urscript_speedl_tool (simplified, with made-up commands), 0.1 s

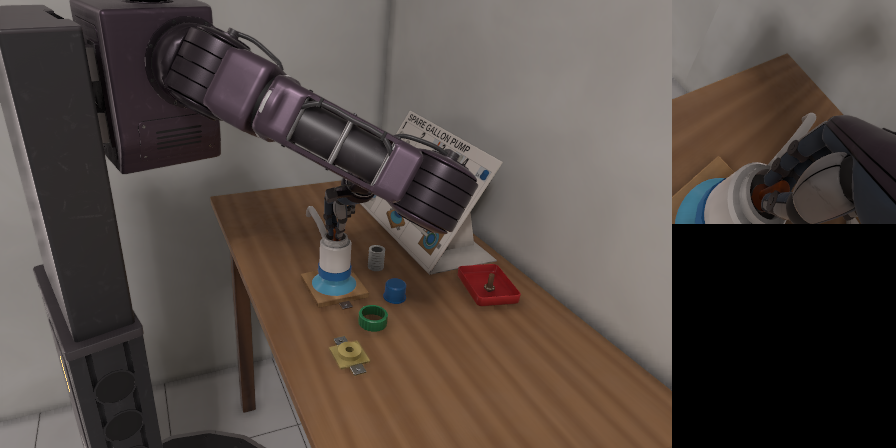R 18 500 918, 0 100 1, -47 -1 88, 4, tips 13 30 105, 20 46 106, 5 48 106, -8 35 52, -18 33 47. Base. Camera 637, 2 47 88, 100 -3 0

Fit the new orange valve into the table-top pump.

speedl(in_tool([0.003, -0.005, 0.000, 0.00, 0.00, -0.09]), a=5)
rq_move(240)
set_thumb([0.001, -0.022, 0.001])
set_index([0.003, 0.021, -0.002])
set_middle([0.000, 0.016, 0.001])
set_ring([0.001, 0.000, -0.009])
set_little([-0.002, 0.012, -0.012])
set_base([0.000, 0.000, 0.00])
